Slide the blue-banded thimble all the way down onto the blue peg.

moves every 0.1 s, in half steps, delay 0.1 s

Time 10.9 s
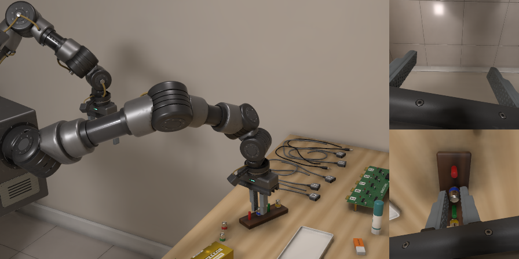C523 R536714596506600506426500567019e477620566 L413694687500600500426500568110e356592699

R500498500
R500490500
R498478498
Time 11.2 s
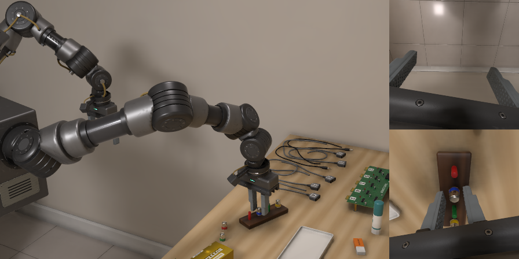C523 R536714596506600506426500567028e477620566 L413694687500600500426500568110e356592699

R498460498
R498442498
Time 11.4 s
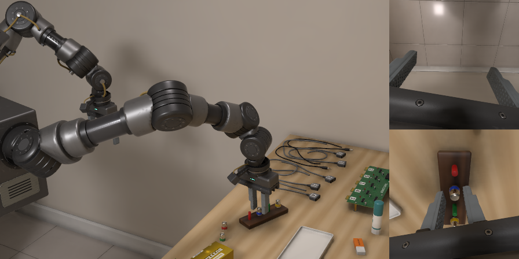C523 R536713596506600506426500567028e477619565 L413694687500600500426500568110e356592699

R498428498
R496422498500500502532
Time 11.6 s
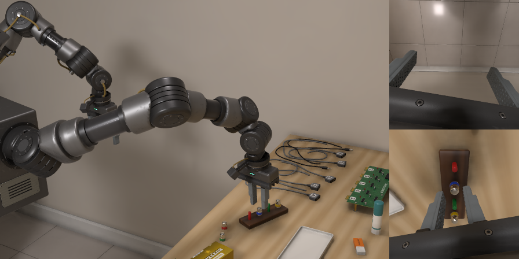C523 R536707596506600506426500567028e476616565 L413694687500600500426500568110e356592699

R496428500
R498440500
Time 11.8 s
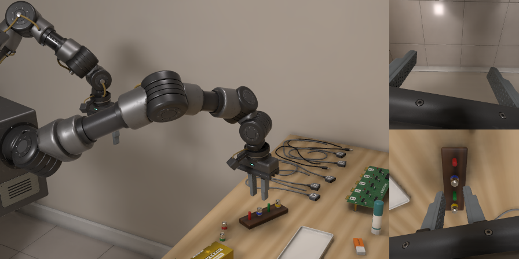C523 R535702596506600507426500567028e474612565 L413694687500600500426500568110e356592699

R500460498
R500474498
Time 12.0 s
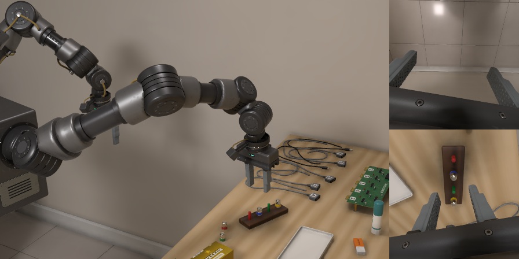C523 R535693596505600507426500567052e472609566 L413694687500600500426500568110e356592699

hold
hold
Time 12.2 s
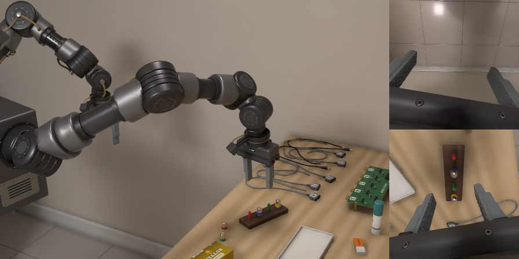C523 R535690596505600507426500567060e472608567 L413694687500600500426500568110e356592699

hold
hold
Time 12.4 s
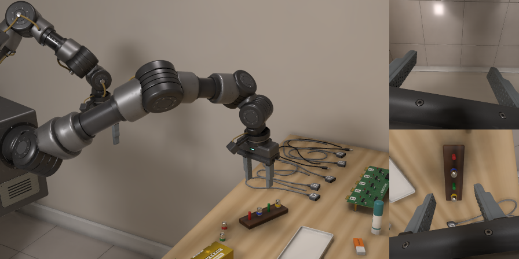C523 R535690596505600507426499567060e472607567 L413694687500600500426500568110e356592699

hold
hold
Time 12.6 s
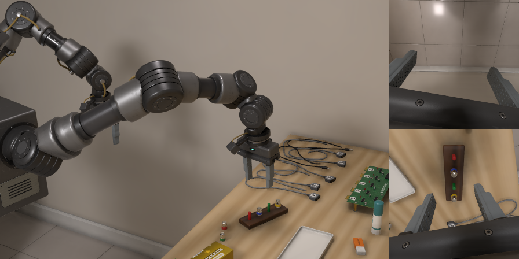C523 R535690596505600506426499567060e472607567 L413694687500600500426500568110e356592699

hold
hold
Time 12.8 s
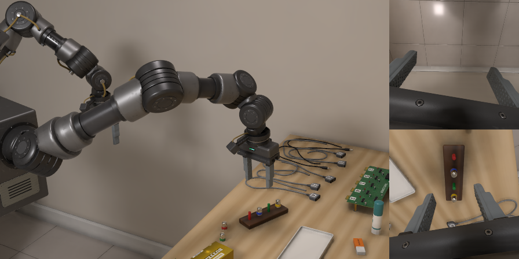C523 R535690596505600506426500567060e472607567 L413694687500600500426500568110e356592699

hold
hold
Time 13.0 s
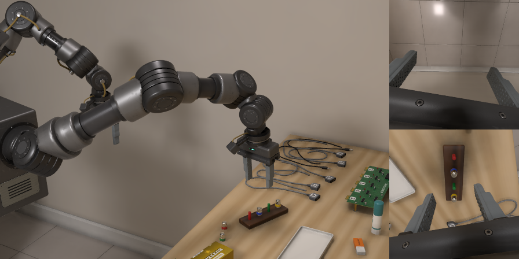C523 R535690596505600506426500567060e472607567 L413694687500600500426500568110e356592699

done
